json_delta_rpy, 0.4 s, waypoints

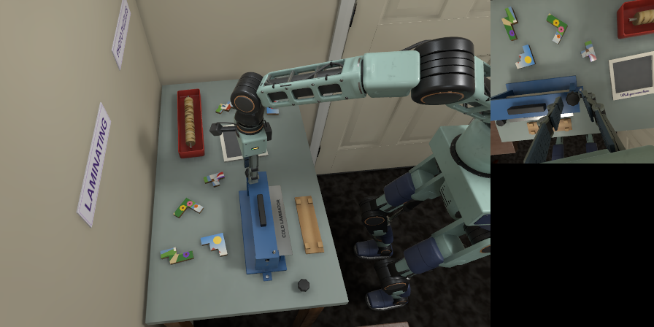R 634 -23 143, 0 1 -100, 19 -98 -1, 46. Base. Camera 654 510 925, -1 -58 -82, -100 4 -2

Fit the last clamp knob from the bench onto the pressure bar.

{"arm": {"position": {"x": -14.6, "y": 32.7, "z": 43.2}, "rotation": {"roll": 0.0, "pitch": -0.1, "yaw": 12.4}}, "base": {"forward": 0.1, "left": -0.2, "turn_left": 0.0}}
